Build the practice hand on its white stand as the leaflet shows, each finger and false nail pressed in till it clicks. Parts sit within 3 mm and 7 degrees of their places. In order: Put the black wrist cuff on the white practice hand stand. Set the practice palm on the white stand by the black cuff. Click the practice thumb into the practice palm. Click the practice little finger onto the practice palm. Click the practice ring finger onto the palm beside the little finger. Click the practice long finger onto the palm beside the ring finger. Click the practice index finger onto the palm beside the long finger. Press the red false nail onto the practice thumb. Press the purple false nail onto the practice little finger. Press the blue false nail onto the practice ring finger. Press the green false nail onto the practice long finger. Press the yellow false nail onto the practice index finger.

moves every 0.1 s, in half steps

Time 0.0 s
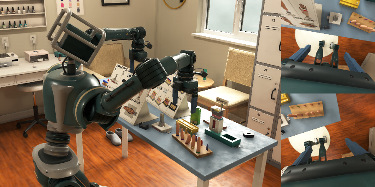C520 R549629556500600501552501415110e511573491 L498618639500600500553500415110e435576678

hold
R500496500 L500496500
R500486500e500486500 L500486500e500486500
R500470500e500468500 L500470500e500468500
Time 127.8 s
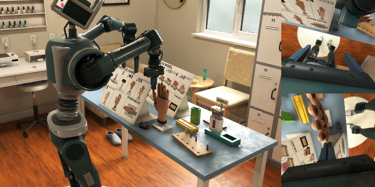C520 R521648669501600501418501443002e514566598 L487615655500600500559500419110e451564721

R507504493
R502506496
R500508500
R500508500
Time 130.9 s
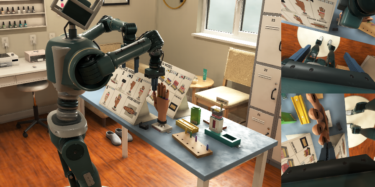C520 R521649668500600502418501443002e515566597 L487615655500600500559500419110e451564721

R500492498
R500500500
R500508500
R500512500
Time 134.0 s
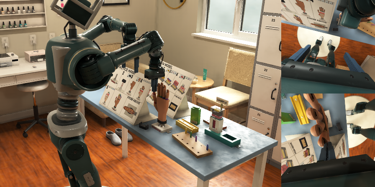C520 R521650668500600502418501443002e515567597 L487615655500600500559500419110e451564721

R500486500
R500492500
R500500500
R500508500
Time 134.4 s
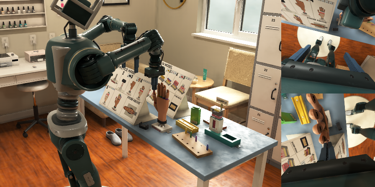C520 R521648668500600502418501443002e515566597 L487615655500600500559500419110e451564721

R500512500
R500512500
R500510500
R500508500
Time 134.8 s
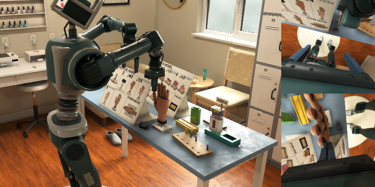C520 R521650668500600502418501443002e515567597 L487615655500600500559500419110e451564721

R500508500
R500506500500500500511
hold
hold
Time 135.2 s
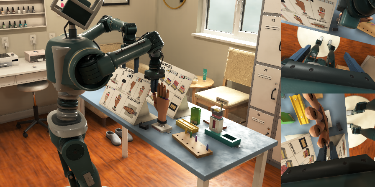C520 R521651668500600502418501443013e515568597 L487615655500600500559500419110e451564721

hold
hold
R500496502
R498492504500500500487e493490505
hold
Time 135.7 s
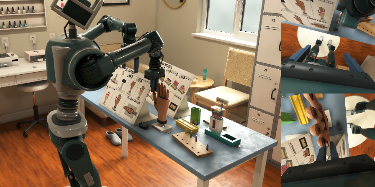C520 R521651668500600502418501443010e514567598 L488615655500600500559500419110e451564721

R500496502
hold
R500500500
hold
hold
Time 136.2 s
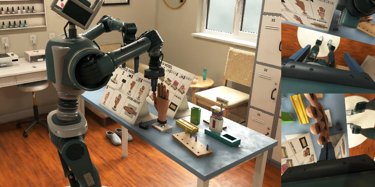C520 R521650669500600502418501443002e514566598 L487615655500600500559500419110e451564721

R500506500
R500512500
R500516500
R500520498
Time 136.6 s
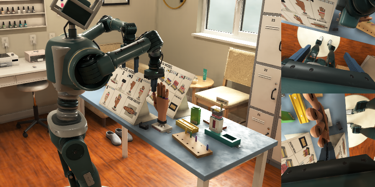C520 R521651669500600503418501443002e514567598 L487615655500600500559500419110e451564721

R500520498
R502520498
hold
hold
R502510496
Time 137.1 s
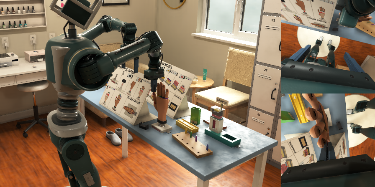C520 R520651669500600503418501443002e514567599 L487615654500600500559500419110e451564721

R503500494
R505494494
R502490496
R500490500
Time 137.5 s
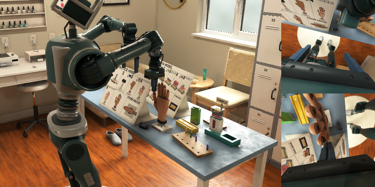C520 R521650668500600502418501443002e514567598 L488616655500600500559500419110e451564721

R500492502
hold
hold
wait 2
R498504500
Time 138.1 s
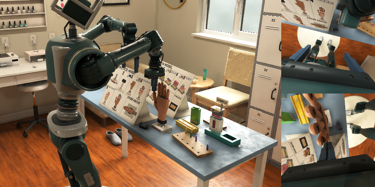C520 R521650669500600502418501443002e514566598 L488615655500600500559500419110e451564721

R498510500500500500514
R500508500
hold
hold
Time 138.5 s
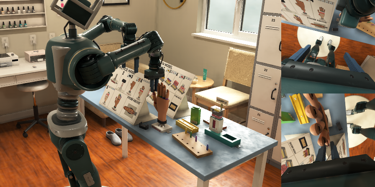C520 R521651669500600502418501443016e514567598 L487615655500600500559500419110e451564721

R500498498
R500480500
R500454500500500500504
R500424500e489458489
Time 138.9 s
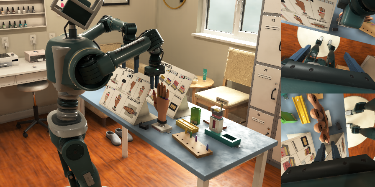C520 R521644669500600502418501443020e514565597 L487616655500600500559500419110e451564721

R502404496500496500500
R514408483500480500500
R528430467500462500500
R541462454498448502500
